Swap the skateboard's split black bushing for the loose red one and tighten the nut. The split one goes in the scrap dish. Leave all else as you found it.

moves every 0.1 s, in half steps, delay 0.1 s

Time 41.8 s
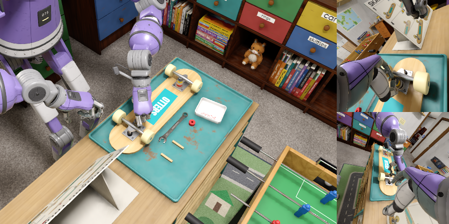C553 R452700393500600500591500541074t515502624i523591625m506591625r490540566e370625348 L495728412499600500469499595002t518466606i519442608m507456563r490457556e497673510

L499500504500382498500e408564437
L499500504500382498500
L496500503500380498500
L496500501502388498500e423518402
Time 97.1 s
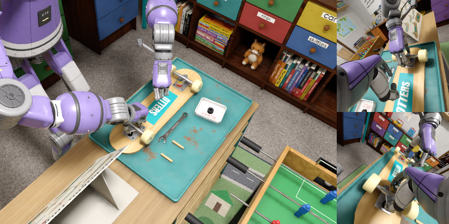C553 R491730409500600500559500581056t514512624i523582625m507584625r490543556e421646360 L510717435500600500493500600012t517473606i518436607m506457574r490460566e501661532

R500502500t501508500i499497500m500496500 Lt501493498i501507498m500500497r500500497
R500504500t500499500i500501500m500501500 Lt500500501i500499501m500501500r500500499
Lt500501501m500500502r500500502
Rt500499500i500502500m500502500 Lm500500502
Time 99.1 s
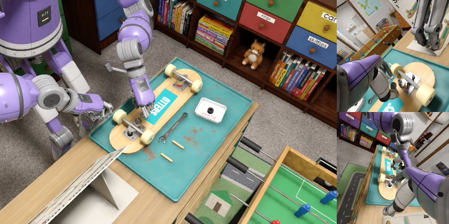C553 R457703394500600499588500548074t514502624i524591626m507592625r490540566e379627347 L496718414500600499446500584010t517471606i518435608m506457574r490460566e488680510

R470486486500512502500 L497500496
L502500498500500500500
R498500498
hold
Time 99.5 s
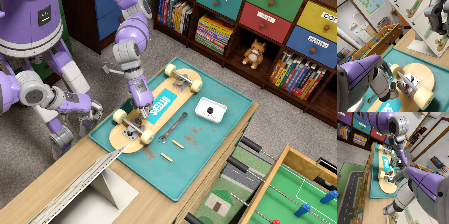C553 R451700391500600500591500541074t514502624i524591626m507592625r490540566e368625348 L495718413500600500444500583010t517471606i518435608m506457574r490460566e487682508

hold
hold
L498512500
L498526498
L498534498
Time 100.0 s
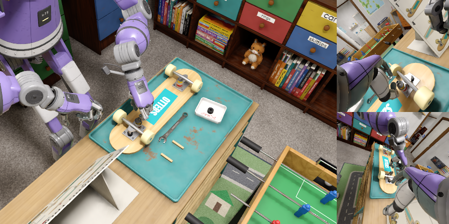C553 R451700391500600500591501541074t514502624i524591626m507592625r490540566e368625348 L495720413500600500444500583010t517471606i518435608m506457574r490460566e486682508

L500532500
L500528502
L500522500
hold
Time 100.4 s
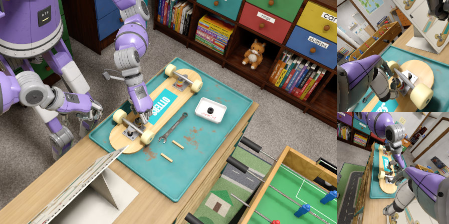C553 R451700391500600500591501541074t514502624i524591626m507592625r490540566e368625348 L495726413500600500444500583010t517471606i518435608m506457574r490460566e484683509

L500504500
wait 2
Lt500495500i500505500
L500500500500502500500
L500500500500508500500i500505500
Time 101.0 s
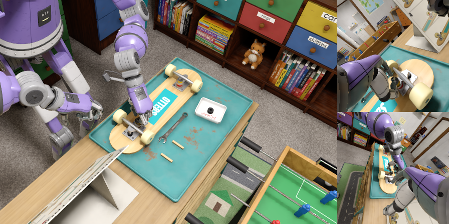C553 R451700391500600500591501541074t514502624i524591626m507592625r490540566e368625348 L495727413500600500444500583009t517470606i518436608m506457574r490460566e484683509

L500500500500514500500i501506500
L502500498500530500500t500499500i501506500
L500500498500552500500t500499500i500503499
L500502498500580502500t500501499
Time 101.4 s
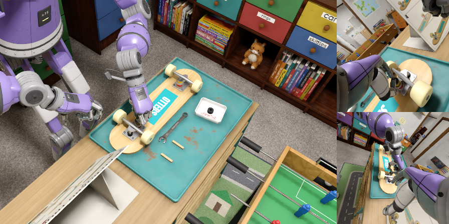C553 R451700391500600500591501541074t514502624i524591626m507592625r490540566e368625348 L495727412500600500454500589002t517466606i518442609m506457574r490460566e487681510

L498502498500600502500t501497498i501504497m500500499r500500498
L500502500500608502500t501494496i501507496m500500497r500500497
L500500500500606502500t501493496i502508496
L500500498500608502500m500500497r500500497e547448438
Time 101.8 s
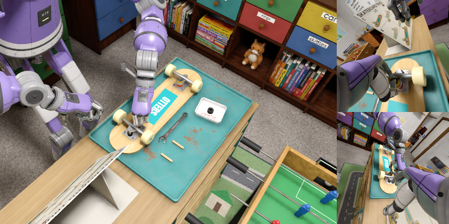C553 R451700391500600500591501541074t514502624i524591626m507592625r490540566e368625348 L495727412500600500515500599002t518467606i518443608m506457573r490460565e501669509

L500500498500608500500m500500497r500500497
L500500498500614500500m500500497r500500497
L498500498500620502500m500500497r500500497
L498500498500622502500
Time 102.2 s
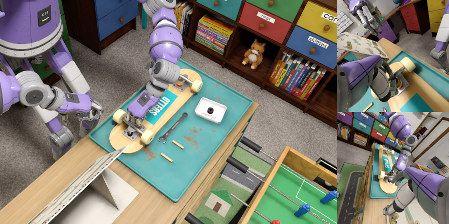C553 R451700391500600500591501541074t514502624i524591626m507592625r490540566e368625348 L494727412501600500580499560002t518466606i520443608m506457569r490460561e507662494

L496500499500624500500m500500497r500499497
L496500501500626500500e471462375
L496500501502626500500m500500497r500499498
L496500501502624500500
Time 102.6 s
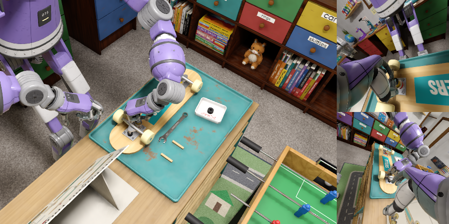C553 R451700391499600500591501541074t514502624i524591626m507592625r490540566e368625348 L494727412500600499597500477002t518466606i520443608m506457566r490459558e503657470

L496500501502626498500t500493496i500507497m500499498r500499499
L496500501502610498500e472482450
L498500500502568500500
L498500498502526500500
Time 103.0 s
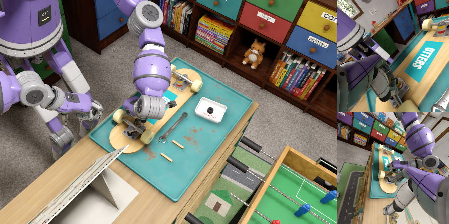C553 R451700391499600500591501541074t514502624i524591626m507592625r490540566e368625348 L493727412500600500548500412002t519466606i519443608m506456563r490458556e496652455

hold
hold
L498500498500496500500t500495498i501505498
L498500498500490500500t500499499i500501499
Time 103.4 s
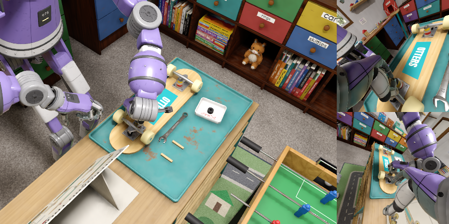C553 R451700391500600500591501541074t514502624i524591626m507592625r490540566e368625348 L494727412500600500538500407002t519466606i518443608m506456563r490458556e495651454

L498500498500472500500t500501500i500499500
L497500496500450500500t500502500i500498500
L500502498500420500500t500503500i500498500
L502502498500394500500t500503500i499495500m500501503r500501502
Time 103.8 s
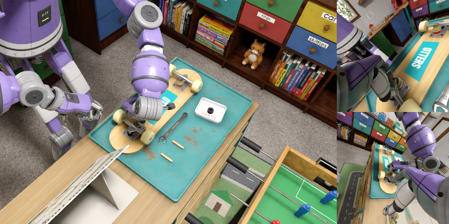C553 R451700391500600500591501541074t514502624i524591626m507592625r490540566e368625348 L493727412500600500555500416003t518467606i518442608m506456563r490458556e496652455

L504502499500384500500t499501500m500500506r500501505e542518581
L504500499500382500500m500501507r500502506
L502498500498382500500m500500506r500501506
L504500499498378500500m500500505r500501505e530524623
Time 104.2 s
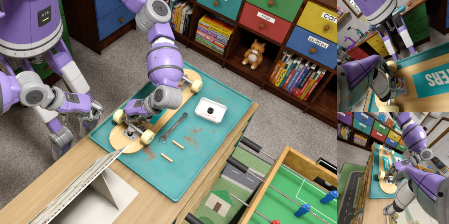C553 R451700391500600500591500541074t514502624i524591626m507592625r490540566e368625348 L494727412501600501598500478008t518469606i518437608m506456568r490459561e503656469

L504500501498380500500m500500502
L502500502498384500500m500500502
L500500502498388502500m500500502
L500498502496396501500
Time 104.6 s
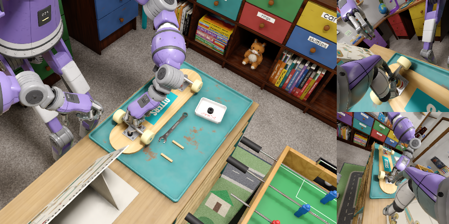C553 R451700391500600500591501541074t514502624i524591626m507592625r490540566e368625348 L495728412501600501581498559008t518469606i518436608m506457573r490460566e508660493

L500500502498400500500
L498500502498402500500e470536557
L498500502498402500500
L496500503498396498500
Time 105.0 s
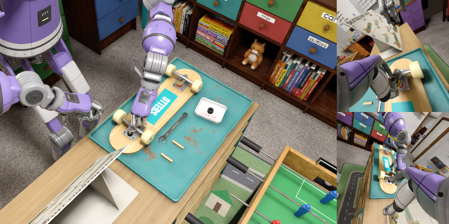C553 R451700391500600500591501541074t514502624i524591626m507592625r490540566e368625348 L495727412500600501523499597007t518469606i518436608m506457574r490460566e506664507

L498498502497386496500
L498498502499382496500
L500498502500380498500
L498500500500378498500e401562430
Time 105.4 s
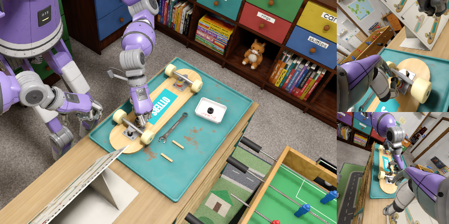C553 R451700391500600500591501541074t514502624i524591626m507592625r490540566e368625348 L495727413499600500449499586007t517469606i518436608m506457574r490460566e490679509

L496500503502378498500
L496498501502380498500
L494498501502390498500e425516400
L494500501504430497500
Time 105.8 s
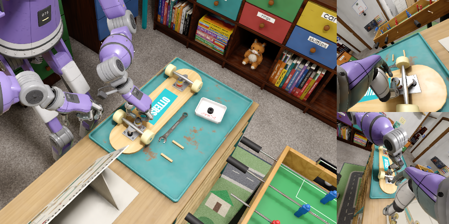C553 R451700391500600500591501541074t514502624i524591626m507592625r490540566e368625348 L495727413499600499402499518007t518469606i518436608m506457574r490460566e471689494

hold
hold
hold
hold
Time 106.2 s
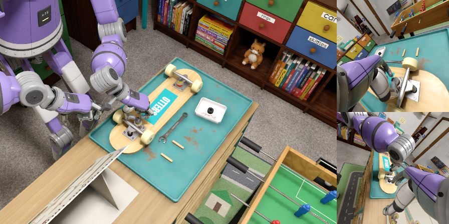C553 R451700391500600500591501541074t514502624i524591626m507592625r490540566e368625348 L494727413500600500401500487007t518469606i518436608m506457574r490460566e465690485

hold
hold
hold
L498500498t500497500i501504500
L500500498500502500500t500495500i501505500
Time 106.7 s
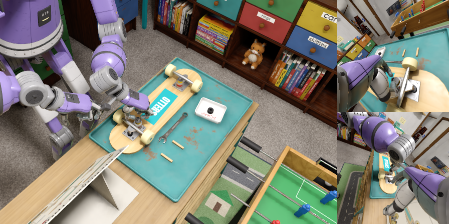C553 R451700391500600500591501541074t514502624i524591626m507592625r490540566e368625348 L494727413500600500401500488007t518469606i518437608m506457574r490460566e465690485

L500500500500508500500i501505500
L500500500500516500500i500505500
L500500500500532500500i500500499
L500500500500552500500t500503500i500502499
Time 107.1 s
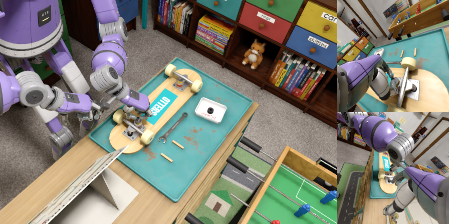C553 R451700391500600500591501541074t514502624i524591626m507592625r490540566e368625348 L494727413500600500400500495001t517465607i518441609m506457574r490460566e466690486

L502500500500580500500t500500498i501504497m500500499r500500499e557488572
L504500497500602500500t501499498i501506498m500500497r500500497
L502502498500614500500i501505498
L500502498498618502500t501497498i501505498m500500497r500500497e594444575
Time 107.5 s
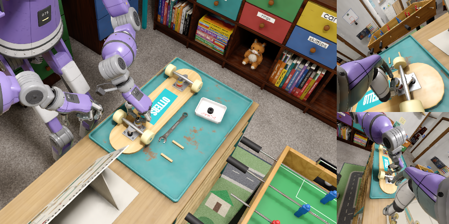C553 R451700391500600500591500541074t514502624i524591626m507592625r490540566e368625348 L495727413501600501415500553002t518466606i519442608m506457572r490460564e477687499

L499502496498618502500t501496498m500500497r500500497
L500502498500616502500t500495498i501506498m500500497
L500502498500612502500m500500497r500499498
L500502498500606502500t501494497i501507497m500500497r500499498
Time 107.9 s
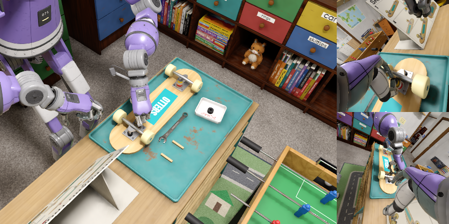C553 R451700391500600500591501541074t514502624i524591626m507592625r490540566e368625348 L494727412501600501482500598002t518466606i519442608m506457569r490460561e495675510

L502502498500600502500
L502502498500598502500t501493496i501507496m500500497r500499498e547444447
L501502496500602502500
L501502496500608502500
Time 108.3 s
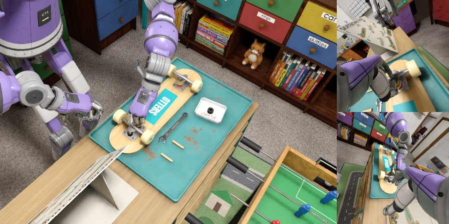C553 R451700391500600500591501541074t514502624i524591626m507592625r490540566e368625348 L494727412501600500551499586002t518466606i519442608m506456565r490459558e508661504

L499500494500614502500t500493497m500499498r500499498
L497500494500618502500
L497500494500618500500
L495500497500622500500
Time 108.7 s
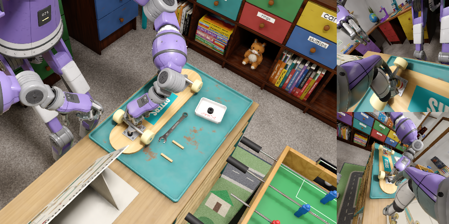C553 R451700391499600500591501541074t514502624i524591626m507592625r490540566e368625348 L494727412500600500597500523002t519466606i519443607m506456563r490457556e508658485

L495500497502618500500e464468380
L496500499502620500500
L496500499502620500500
L496500499502620500500e457480428
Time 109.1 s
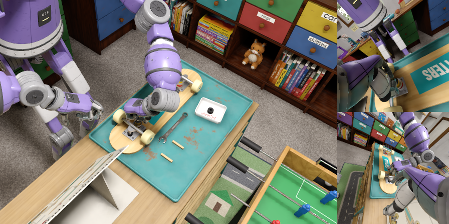C553 R451700391499600500591501541074t514502624i524591626m507592625r490540566e368625348 L494727412499600499582500443002t519466606i519443607m506455563r490457556e502653463

L496500499502602498500
L496500499502558498500
hold
hold
